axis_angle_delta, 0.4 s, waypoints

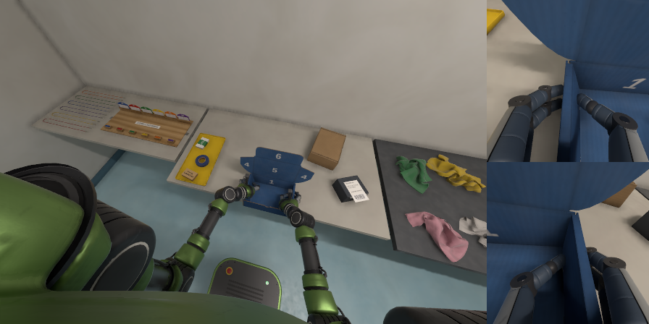R 549 -128 830, 80 -17 -57, -1 -96 27, 4, tips 0 -10 145, 12 13 146, -12 8 146. L 553 103 845, 75 0 -66, 0 -100 0, 15, tips 0 20 142, 12 -13 145, -12 -12 145. Base. Head 15 55. Camera 100 18 1698, 55 15 -82, 26 -97 0

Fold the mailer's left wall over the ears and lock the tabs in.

right position: 0.0 0.1 -0.2; rotation: 0.01 -0.90 0.44 0.9; gripper: 0.0; thumb: 0.0 1.9 -1.0; index: 0.0 -2.2 -1.1; middle: 0.0 -2.1 -1.1
left position: -0.1 0.5 -0.4; rotation: -1.00 0.03 -0.01 13.8; gripper: 0.1; thumb: 0.0 -1.9 -0.8; index: 0.0 1.1 -0.4; middle: 0.0 1.4 -0.5
base: 0.0 0.0 0.0
head: 0.2 0.1
